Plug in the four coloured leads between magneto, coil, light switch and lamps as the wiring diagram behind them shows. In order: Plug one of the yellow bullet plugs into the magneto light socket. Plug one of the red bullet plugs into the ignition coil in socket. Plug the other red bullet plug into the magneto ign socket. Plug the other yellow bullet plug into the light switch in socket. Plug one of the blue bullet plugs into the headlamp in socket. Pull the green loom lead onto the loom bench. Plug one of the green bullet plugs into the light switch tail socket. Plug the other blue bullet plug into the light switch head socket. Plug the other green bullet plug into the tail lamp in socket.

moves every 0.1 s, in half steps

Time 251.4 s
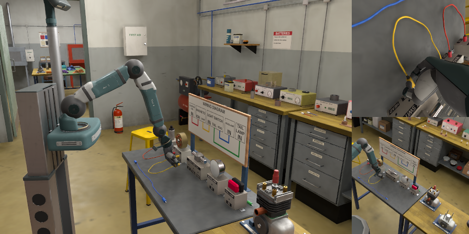C515 R502670620565566463477564574001t519535606i518557608m507545563e446533609

R544524544490474503500
R532518525496490502500
R519512514
R509504507t501516491i504484489
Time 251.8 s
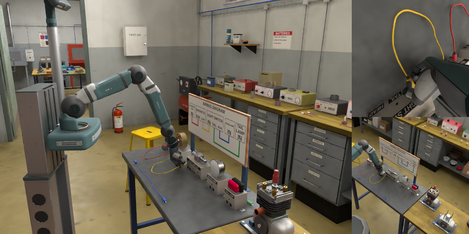C515 R509673627567566467468567567001t519535606i518557608m506545563e448540612

R504502502500500498500t500512494i503487492m500500499
R500500500t500507496i502491494
Rt500507497i502492495
hold
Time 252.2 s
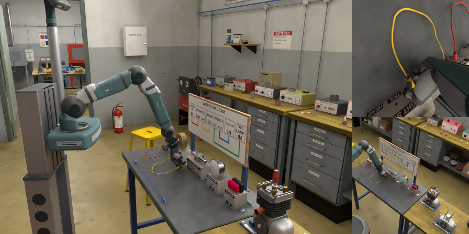C515 R509674627568566467468567567002t518535606i519557608m507545562e448540612

Rm500500501
hold
hold
hold
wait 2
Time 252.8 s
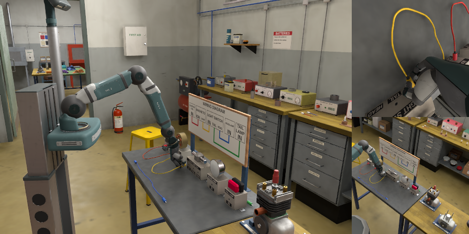C515 R509674627568566467468567567002t518535606i519557608m506545563e448540612

R504498500499508508500
R508498501501516514500
R510500503501514512500
R510500503
